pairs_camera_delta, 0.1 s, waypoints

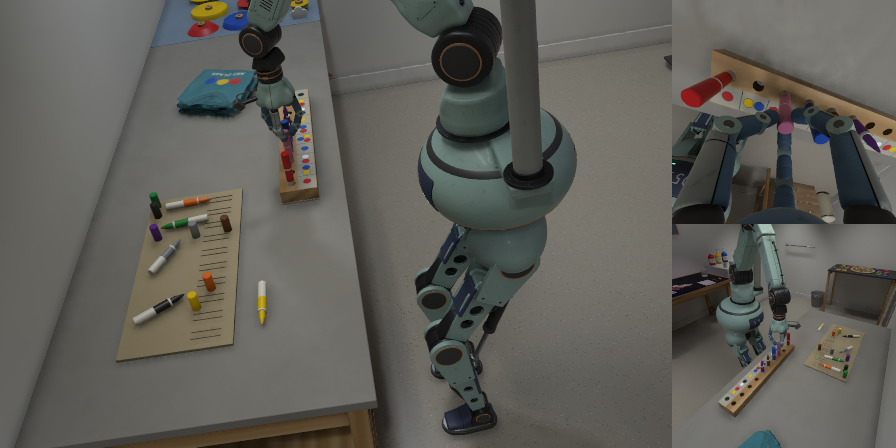R -125 -221 1564, 16 75 64, 8 -66 75, 18, tips 0 -15 146, 16 9 146, -15 9 147. Base. Camera 1720, -13 -76 -64

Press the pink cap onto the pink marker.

position x=+0 y=-7 z=-11 grip=+15 thumb thumb_x=+0 thumb_y=-8 thumb_z=+0 index index_x=+7 index_y=+4 index_z=+0 middle middle_x=-7 middle_y=+4 middle_z=+0 | base forward=+0 left=+0 turn_left=+0.0
